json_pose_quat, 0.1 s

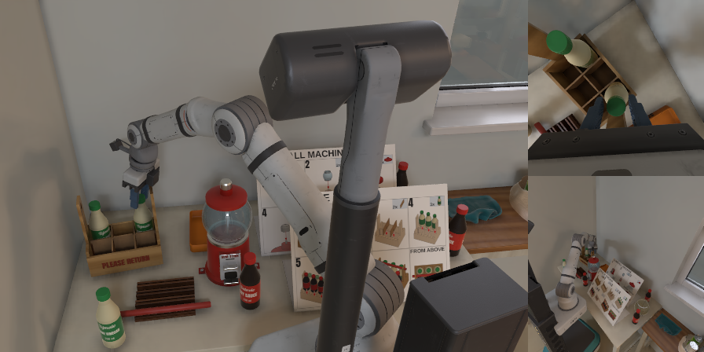R 683 330 167, 15 16 -97, 74 -67 1, 40. Base. Camera -440 413 943, 78 -32 -54, -37 -93 1
{"arm": {"position": [0.683, 0.330, 0.167], "rotation": [0.043, -0.907, -0.405, -0.104], "gripper": 0.040}, "base": [0.000, 0.000, 0.000]}

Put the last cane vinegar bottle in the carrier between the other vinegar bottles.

{"arm": {"position": [0.683, 0.330, 0.178], "rotation": [0.043, -0.907, -0.406, -0.103]}}
